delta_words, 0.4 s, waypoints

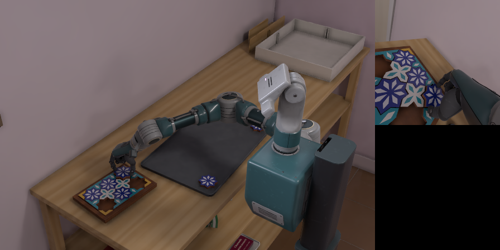R -242 1209 1425, -4 100 1, -94 -4 33, 35, tips 15 13 124, 15 79 125, 6 45 62, -10 42 56, -22 42 51. Base. Camera 2091, 0 58 82, 100 0 0

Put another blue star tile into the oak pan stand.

R down 1 close 15t500512499i500488499m500500500r500501499l501499501
